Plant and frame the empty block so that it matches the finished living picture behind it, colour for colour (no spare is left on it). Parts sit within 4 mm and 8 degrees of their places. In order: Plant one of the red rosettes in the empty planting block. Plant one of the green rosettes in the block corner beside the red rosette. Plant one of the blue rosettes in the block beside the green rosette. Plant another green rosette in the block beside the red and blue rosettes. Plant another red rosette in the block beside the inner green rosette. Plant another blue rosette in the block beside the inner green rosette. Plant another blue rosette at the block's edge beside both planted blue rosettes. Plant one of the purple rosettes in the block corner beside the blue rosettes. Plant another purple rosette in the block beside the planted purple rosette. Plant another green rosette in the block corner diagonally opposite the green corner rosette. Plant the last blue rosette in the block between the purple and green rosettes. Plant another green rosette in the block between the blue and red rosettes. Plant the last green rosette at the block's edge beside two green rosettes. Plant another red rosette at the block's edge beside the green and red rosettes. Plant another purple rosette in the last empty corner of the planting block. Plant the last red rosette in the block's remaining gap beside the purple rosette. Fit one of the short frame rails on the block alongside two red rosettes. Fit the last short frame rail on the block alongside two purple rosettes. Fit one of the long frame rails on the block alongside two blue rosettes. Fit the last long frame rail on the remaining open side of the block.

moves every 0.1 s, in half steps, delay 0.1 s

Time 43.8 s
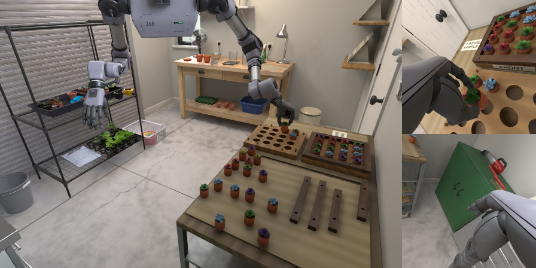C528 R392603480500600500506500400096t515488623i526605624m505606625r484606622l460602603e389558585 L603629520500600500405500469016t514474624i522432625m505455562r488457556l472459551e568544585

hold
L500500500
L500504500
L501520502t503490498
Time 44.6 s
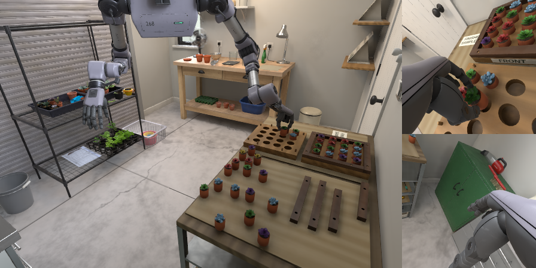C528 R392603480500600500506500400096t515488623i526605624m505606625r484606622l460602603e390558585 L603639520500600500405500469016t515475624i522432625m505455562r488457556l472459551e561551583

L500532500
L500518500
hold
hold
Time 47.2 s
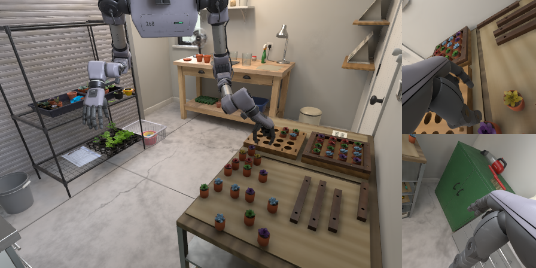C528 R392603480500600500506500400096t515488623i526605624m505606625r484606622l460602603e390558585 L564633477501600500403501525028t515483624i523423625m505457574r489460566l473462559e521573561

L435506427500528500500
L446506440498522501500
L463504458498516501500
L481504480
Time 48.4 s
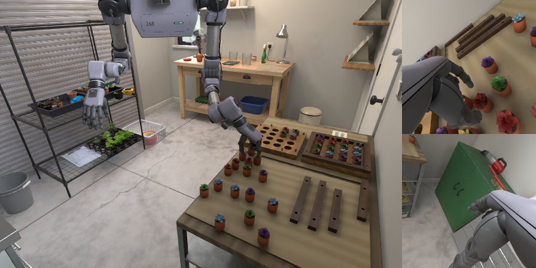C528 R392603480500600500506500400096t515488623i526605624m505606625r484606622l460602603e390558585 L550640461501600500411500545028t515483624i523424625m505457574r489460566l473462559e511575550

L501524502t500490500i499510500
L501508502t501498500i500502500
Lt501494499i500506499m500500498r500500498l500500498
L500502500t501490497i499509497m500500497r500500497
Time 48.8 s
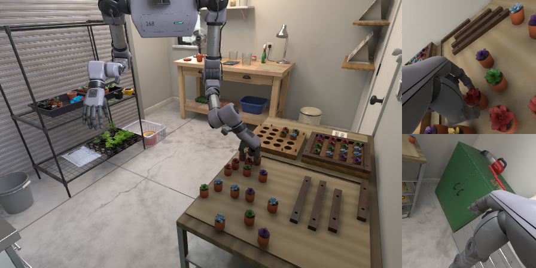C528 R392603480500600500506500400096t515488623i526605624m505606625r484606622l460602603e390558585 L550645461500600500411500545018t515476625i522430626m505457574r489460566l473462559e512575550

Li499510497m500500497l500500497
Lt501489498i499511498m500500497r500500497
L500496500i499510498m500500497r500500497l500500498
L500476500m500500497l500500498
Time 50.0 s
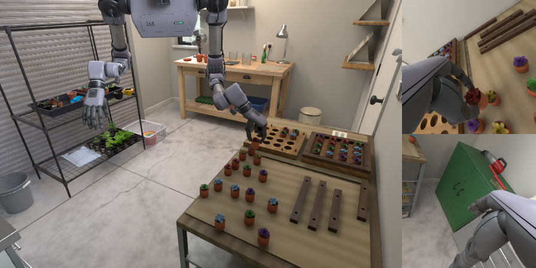C528 R392603480500600500506500400096t515488623i526605624m505606625r484606622l460602603e389558585 L561627479499600499403500526015t514474624i522432626m505456564r488459557l473461552e522572567

L557506588502470499500
L559506587500470500500
L559504587500470500500
L557504588502468499500
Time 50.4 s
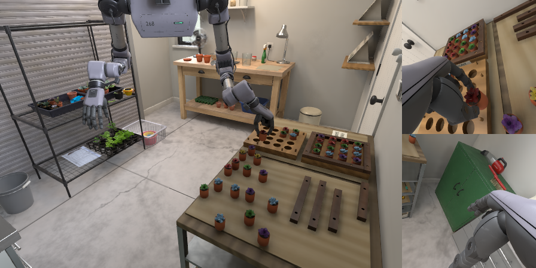C528 R392603480500600500506500400096t515488623i526605624m505606625r484606622l460602603e389558585 L574628498500600499400500503016t514474624i522432626m505456563r488457556l472460551e537564581

L558504590502468499500
L558504585500470500500
L558504585500470500500
L545502569500476500500
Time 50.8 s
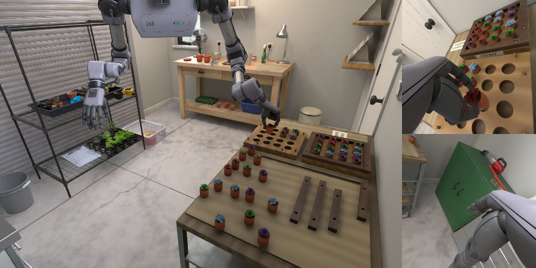C528 R392603480500600500506500400096t515488623i526605624m505606625r484606622l460602603e389558585 L586629517500600499402500479016t514474624i522432626m505456563r488457556l472460551e554550590

L531502549502484499500
L517500525502492499500
hold
hold
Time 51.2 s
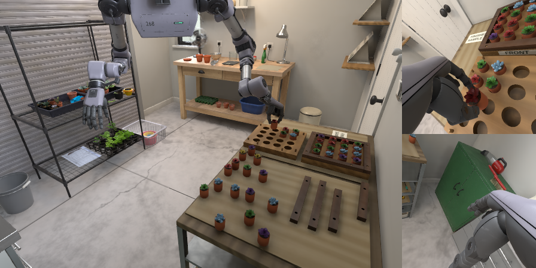C528 R392603480500600500506500400096t515488623i526605624m505606625r484606622l460602603e389558585 L593629527500600500405500469016t514474624i522432626m505456563r488457556l472460551e560544592

hold
hold
hold
L499520503
L497542504
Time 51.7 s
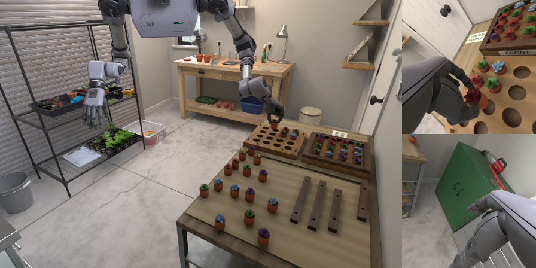C528 R392603480500600500506500400096t515488623i526605624m505606625r484606622l460602603e390558585 L593629527500600500405500469016t514474624i522432626m505456563r488457556l472460551e559546592

L496548502
L498546501
L500540500
L499534498
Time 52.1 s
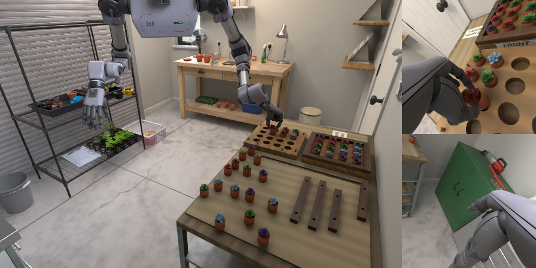C528 R392603480500600500506500400096t515488623i526605624m505606625r484606622l460602603e390558585 L592640527500600500405500469016t514474624i522432626m505456563r488457556l472460551e552553589

L500518500
hold
Lt503490498m500499499l500499499
hold
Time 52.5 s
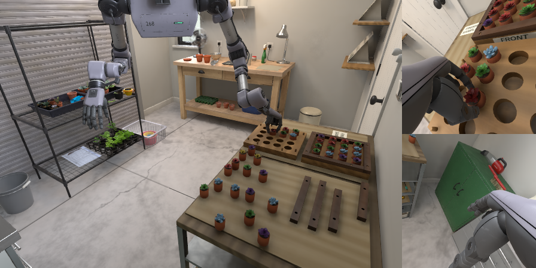C528 R392603480500600500506500400096t515488623i526605624m505606625r484606622l460602603e390558585 L592643527500600500405500469016t514474624i522432625m505456563r488457556l472460551e550554588

Lt502492499i499508498
L500502500t501497499i500503499m500501501l500501501
L500504500t499500500i500499500m500501501
Lt500501500
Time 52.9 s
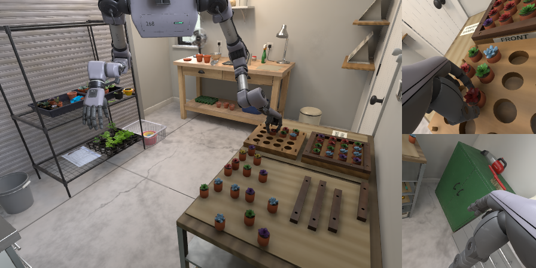C528 R392603480500600500506500400096t515488623i526605624m505606625r484606622l460602603e390558585 L592643527500600500405500469017t514475624i522432625m505455563r488457556l472460551e550554588

Lt500501500i500499500
Lt500501500i500499500
Lt500503500i500497500
L500496500t500506500i500495500m500501503r500501503l500501502
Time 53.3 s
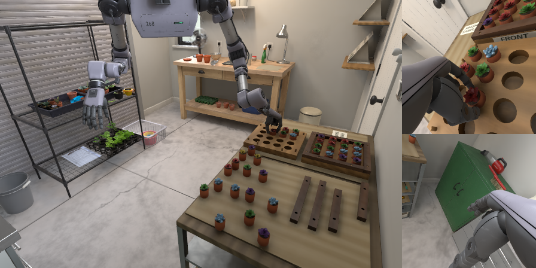C528 R392603480500600500506500400096t515488623i526605624m505606625r484606622l460602603e389558585 L592643527500600500405500469019t514477624i523430625m505456563r488457556l472461552e550554588

L500476500t501505500m500500506r500501505l500501504
L499454498t501501500i500499500m500501507r500501505l500501505
L489438478500498500500t501502500i500498500m500500506r500501505l500501505
L475436454500494500500t500503500i500498500m500500505r500501505l500501504
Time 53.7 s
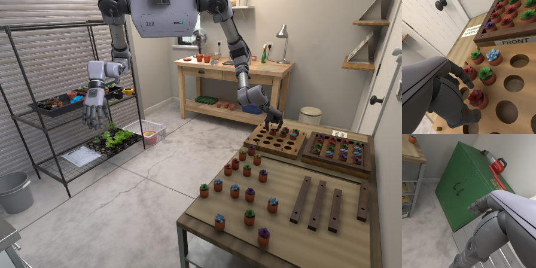C528 R392603480500600500506500400096t515488623i526605624m505606625r484606622l460602603e389558585 L592636526500600500405500469025t514481624i523426626m505456570r488458561l473462556e554550590

L463460429500492500500t500503500r500501504
L452486412500492500500m500500502r500501503
L446500409500492500500m500500501
L447502406500492500500
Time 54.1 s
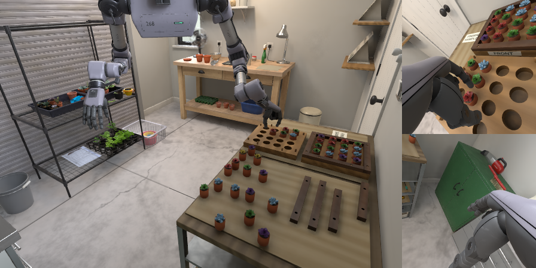C528 R392603480500600500506500400096t515488623i526605624m505606625r484606622l460602603e390558585 L583629510500600500407500464028t514483624i523424626m505456574r489460565l473463559e543564577

L450502409500492500500
L448502409500492500500
L448502408500492500500
L448502409500490500500
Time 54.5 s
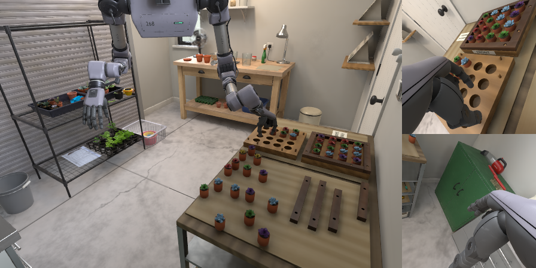C528 R392603480500600500506500400096t515488623i526605624m505606625r484606622l460602603e390558585 L571630490500600500409500458028t514484624i523424626m505456574r489460566l473463559e527574556

L448502409500490500500
L448502409498492501500
L450502409498492501500
L451502410500492500500
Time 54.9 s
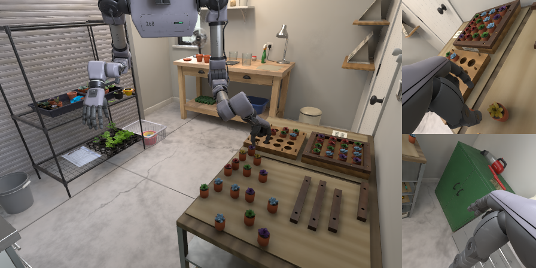C528 R392603480500600500506500400096t515488623i526605624m505606625r484606622l460602603e390558585 L560630470500600500413500451028t514484624i523424626m505456574r489460566l473463559e516575534

L448500408500492500500
L450500413500492500500
L459500427498492501500
L472500449
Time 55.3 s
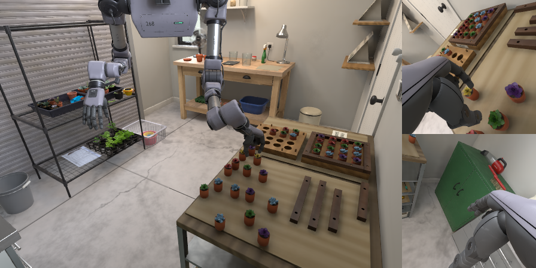C528 R392603480500600500506500400096t515488623i526605624m505606625r484606622l460602603e390558585 L549630450500600500416500446028t514484624i523424626m505456574r489460566l473463559e509570513

L486502476500498500500
hold
hold
hold
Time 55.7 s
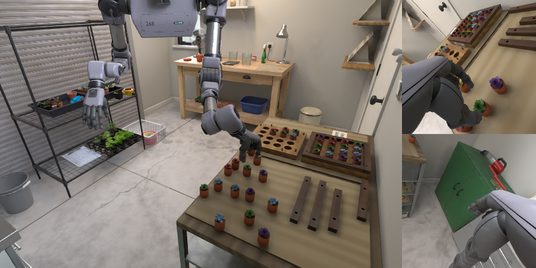C528 R392603480500600500506500400096t515488623i526605624m505606625r484606622l460602603e390558585 L546630445500600500417500444028t514484624i523424626m505456574r489460566l473463559e509569510

L500500500
B506496500
B518487500
B531478499
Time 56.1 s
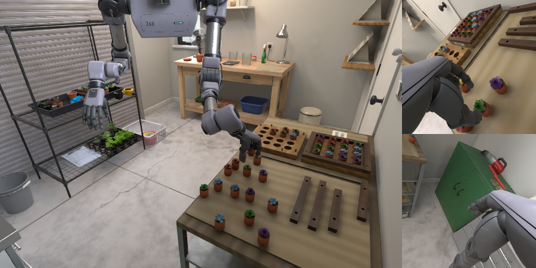C528 R391604478500600500506500400096t515488623i526605624m505606625r484606622l460602603e388558581 L545630444500600500417500444028t514484624i523424626m505456574r489460566l473463559e507569506

B540473498
B542471498
B538473499
B531478499
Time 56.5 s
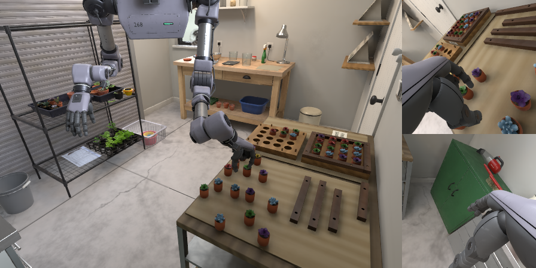C528 R380603460500600500506500400096t515488623i526605624m505606625r484606622l460602603e377558563 L533630425500600500417500445028t514484624i523424626m505456574r489460566l473463559e495569488

B519487500
hold
hold
hold
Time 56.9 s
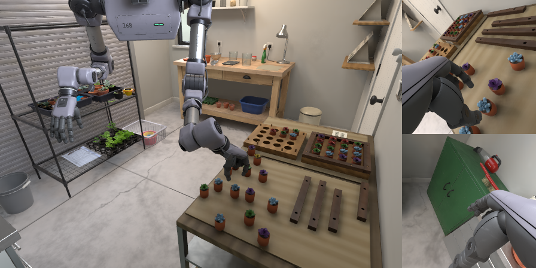C528 R375603453500600500506500400096t515488623i526605624m505606625r484606622l460602603e373558558 L529630418500600500417500445028t514484624i523424626m505456574r489460566l473463559e492569483

hold
hold
hold
L496518497
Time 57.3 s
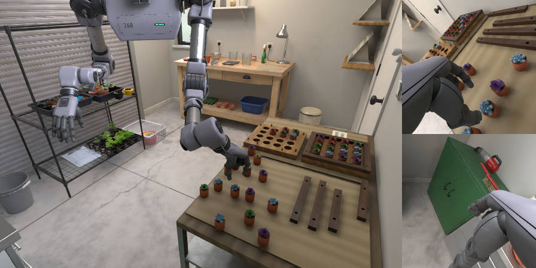C528 R376603454500600500506500400096t515488623i526605624m505606625r484606622l460602603e374558559 L529630418500600500417500445028t514484624i523424626m505456574r489460566l473463559e492569483

L495538494
L495548494
L496550496t501498500i500502500
L497546499t501495500i500505500
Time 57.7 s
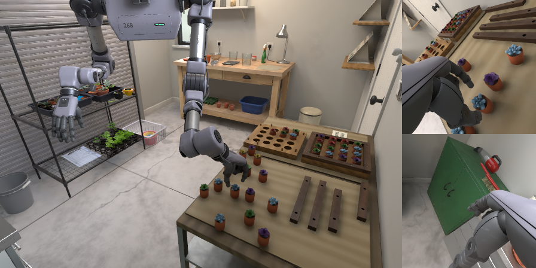C528 R376603454500600500506500400096t515488623i526605624m505606625r484606622l460602603e374558559 L528640417500600500417500445028t515483624i523424626m505456574r489460566l473463559e493567479

L499534498t500491500i499508500
L500520500t500490500i499510500
Lt500496499i500504499
Lt501493498i500507498m500500497r500500497l500499498
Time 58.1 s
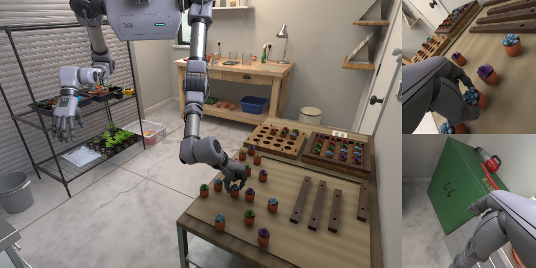C528 R376603454500600500506500400096t515488623i526605624m505606625r484606622l460602603e374558559 L528645417500600500417500445017t515476624i522431626m505456574r489460566l473463559e493566477

Lt501490498i499510497l500500497
Lt501490498m500500497r500500497
Lt501490498i499510498m500500497r500500497l500500498
L500496500m500500497l500500498
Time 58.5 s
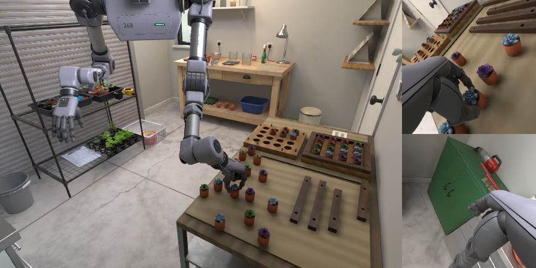C528 R376603454500600500506500400096t515488623i526605624m505606625r484606622l460602603e374558559 L528645417500600500417500445016t514475624i522432625m505456570r489460562l473462556e493566477

L500474500t502490498m500500497r500500497l500500498
L503448501i499510497m500500497r500500497l500500498
L506426508501502502500
L515416521m500500497r500499497l500499498
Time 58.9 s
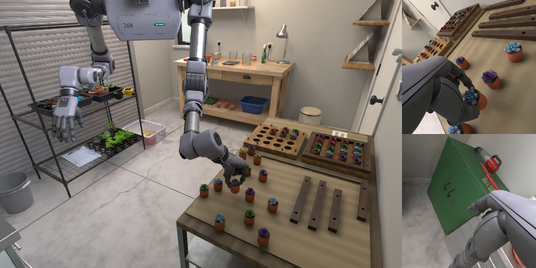C528 R375603454500600500506500400096t515488623i526605624m505606625r484606622l460602603e373558558 L529634418500600500416500445016t514475624i522432625m505456567r489460559l473462554e492568482

L535440547502504499500
L556472572502506499500m500500497l500499498
L566494588500506500500m500499498r500499499
L566502588500508500500
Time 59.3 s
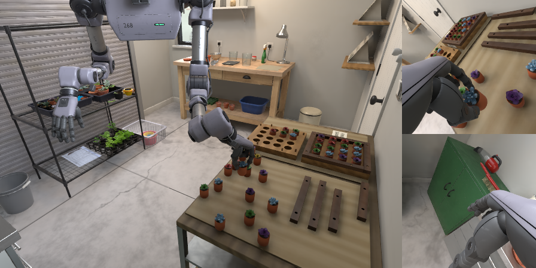C528 R376603454500600500506500400096t515488623i526605624m505606625r484606622l460602603e373558558 L539626432500600500414499449016t514475624i522432625m505456563r488459557l473461552e498574498

L562504583502508499500r500498499l500499499
L565504584502506499500
L566504588500506500500
L565502584500508500500
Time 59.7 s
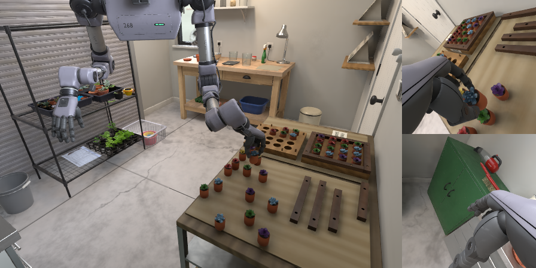C528 R376603454500600500506500400096t515488623i526605624m505606625r484606622l460602603e373558558 L553627450500600500412500453016t514475624i522432625m505455563r488457556l472460551e511575518

L565502586502508499500
L565504586502506499500
L563504585500506500500
L564502587500508500500
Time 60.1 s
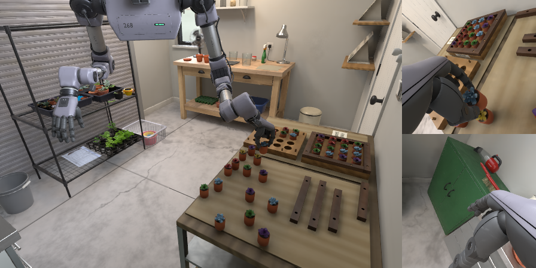C528 R375603454500600500506500400096t515488623i526605624m505606625r484606622l460602603e373558558 L567628469500600500409500458016t514475624i522432625m505455563r488457556l472460551e527568538

L565502586500508500500
L565502584500506500500
L565502586500506500500
L565502586500506500500
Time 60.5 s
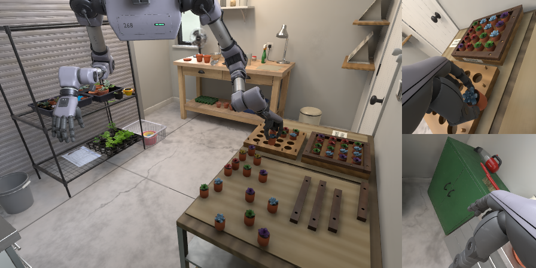C528 R375603454500600500506500400096t515488623i526605624m505606625r484606622l460602603e373558558 L582629488500600500407500463016t514475624i522432625m505455563r488457556l472460551e547550555

L563502585500508500500
L560502580500508500500
L548502563
L536500545500502500500
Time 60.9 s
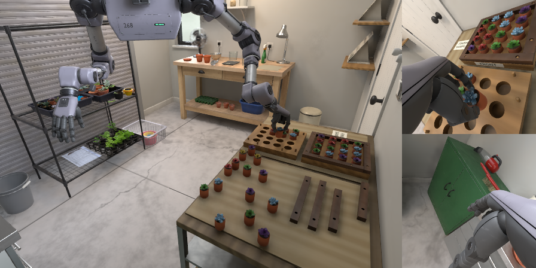C528 R376603454500600500506500400096t515488623i526605624m505606625r484606622l460602603e373558558 L594629505500600500405500468016t514475624i522432625m505455563r488457556l472460551e562530561

L519500524
L506500508
hold
hold
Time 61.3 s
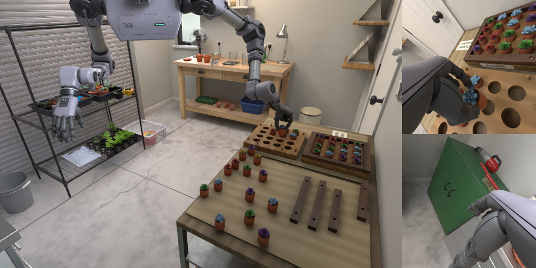C528 R375603454500600500506500400096t515488623i526605624m505606625r484606622l460602603e374558558 L597629508500600500405500468016t514475624i522432625m505455563r488457556l472460551e564526561

L500518500
L499540503
L496548502t503489498
L498546501500502500500
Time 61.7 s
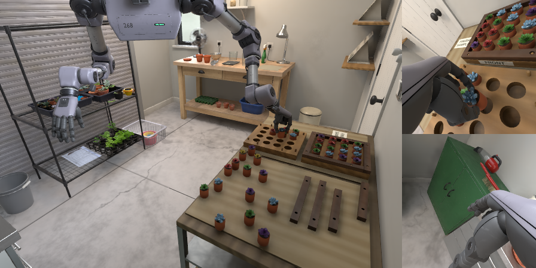C528 R375603454500600500506500400096t515488623i526605624m505606625r484606622l460602603e374558559 L597636509499600500405500468016t514475624i522432625m505455563r488457556l472460551e557535562

L500540500
L500532500
L499518498
hold
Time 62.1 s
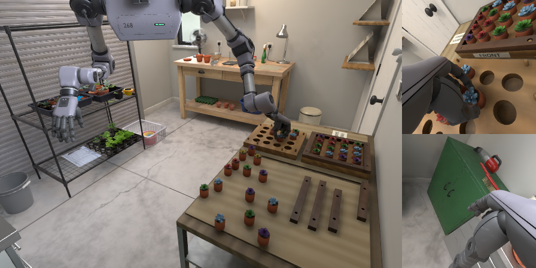C528 R375603454500600500506500400096t515488623i526605624m505606625r484606622l460602603e374558559 L597643508499600500405500469016t515475624i522432625m505455563r488457556l472460551e550543561

hold
L501502502t501492498i499508498
Lt501497500i500503500
Lt500501500i500499500
hold
Li500499500
Lt500501500i500499500
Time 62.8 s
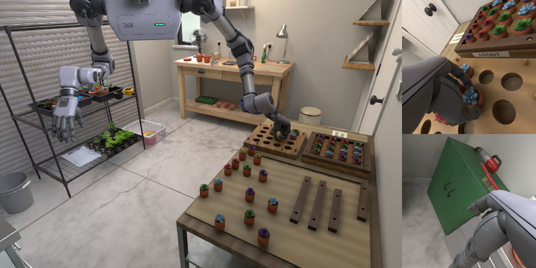C528 R376603454500600500506500400096t515488623i526605624m505606625r484606622l460602603e374558559 L597643509500600500405500469019t515477624i522430625m505455563r488457556l472460551e550543561

Lt500503500i500497500
L500480500t500506500i500495500m500501503r500501503l500501502
L499456498t500501500i500499500m500501507r500503506l500501504
L495440480500502500500t500503500i500497500m500502507r500503506l500501505
L484436454500506500500t500503500i500497500m500500506r500502506l500501505
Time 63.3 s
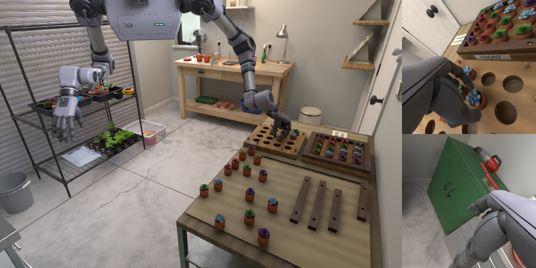C528 R376603454500600500506500400096t515488623i526605624m505606625r484606622l460602603e373558559 L596637508500600500405500469023t515480624i523427625m505456567r488459560l473461553e557536562

L475458428500510500500m500500505r500500505l500501504
L469488412500512500500l500501503
L464504402501514502500r500500502l500500502
L466506401500514500500
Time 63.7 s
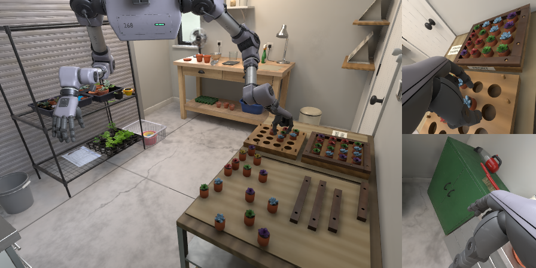C528 R375603454500600500506500400096t515488623i526605624m505606625r484606622l460602603e374558559 L591630492500600500403500477028t515483624i523424625m505457573r489460565l473462558e553544556

L467506403500514500500l500500501
L465506403500514500500
L466506401500514500500
L465506403500512500500
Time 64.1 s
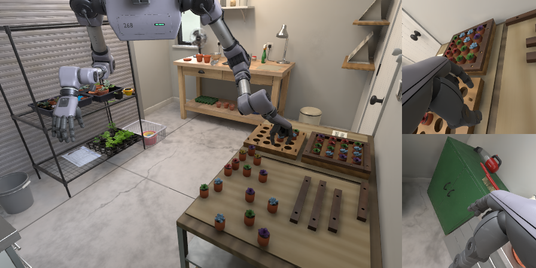C528 R376603454500600500506500400096t515488623i526605624m505606625r484606622l460602603e374558559 L583631470500600501401500488028t515484624i523424625m505457574r489460566l473462559e540561542

L466506405499512498500
L465506403499514498500
L467506403498514501500
L468506404498514501500
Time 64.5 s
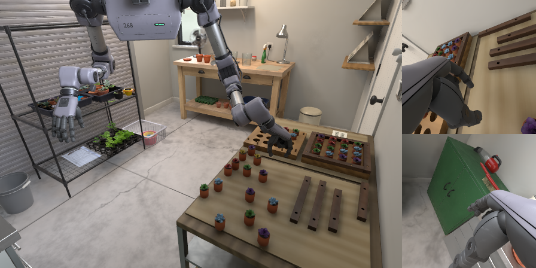C528 R375603454500600500506500400096t515488623i526605624m505606625r484606622l460602603e374558559 L575632448500600501400500498028t515484624i523424625m505457574r489460566l473462559e528570524

L466506401499514498500
L464506402499514498500
L465504403500512500500
L467504403498514501500
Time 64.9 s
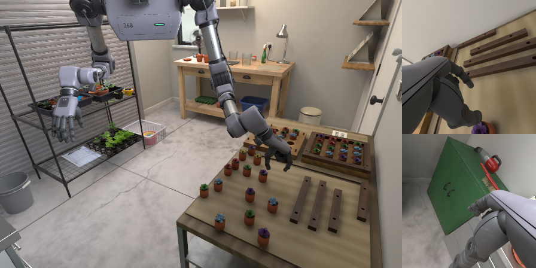C528 R375603454500600500506500400096t515488623i526605624m505606625r484606622l460602603e374558559 L568634427500600501400500508028t515484624i523424625m505457574r489460566l473462559e519573504

L466506401498514501500
L468506409500512500500
L473504424500510500500
L479502445497508499500
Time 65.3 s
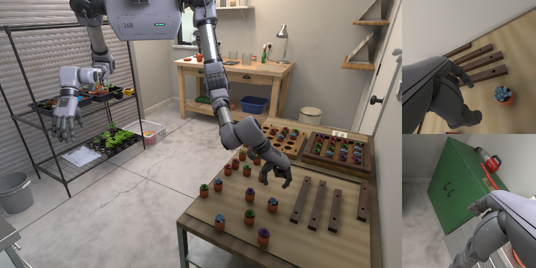C528 R375603454500600500506500400096t515488623i526605624m505606625r484606622l460602603e374558559 L560635405500600501402500518028t515484624i523424625m505457574r489460566l473462559e513569485

L487502471
L497500490500502500500
L502500499
hold
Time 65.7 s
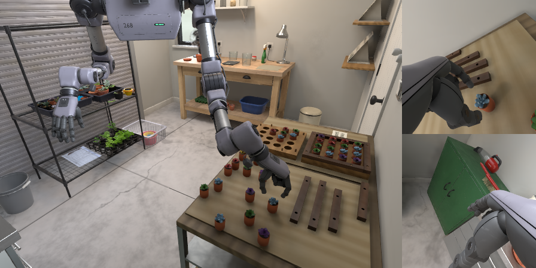C528 R376603454500600500506500400096t515488623i526605624m505606625r484606622l460602603e374558559 L558635400500600501402500521028t515484624i523424625m505457574r489460566l473462559e512567481

hold
hold
L500520500
L501540497500498500500t500498500i500501500
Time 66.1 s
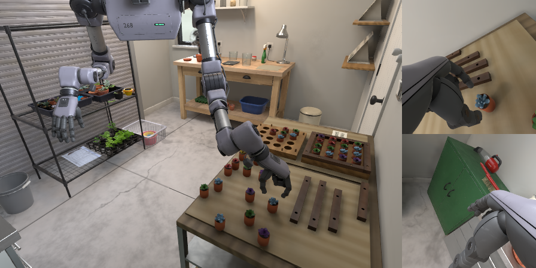C528 R376603454500600500506500400096t515488623i526605624m505606625r484606622l460602603e374558559 L559637400500600501402500521028t515484624i523424625m505457574r489460566l473462559e512567481

L501546497498498501500t500495500i499505500
L501540497t500491500i499508500
L500524500t500490500i499510500
L499508498t501496499i500503499
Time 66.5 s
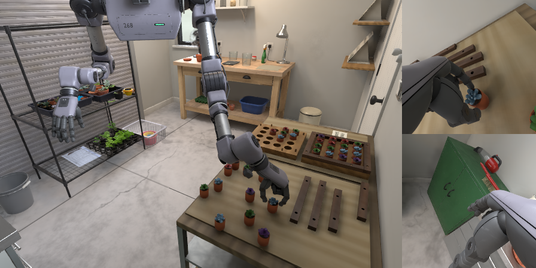C528 R375603454500600500506500400096t515488623i526605624m505606625r484606622l460602603e374558559 L559645399500600500402500520018t515476624i522431626m505457574r489460566l473462559e511565477

Lt501493498i500507498m500500498r500500498l500500498
Lt501490497i499509497m500500497r500500497
Lt501490498m500500497l500500497
Li499510498m500500497r500500497
L500494500m500500497r500500497l500500498
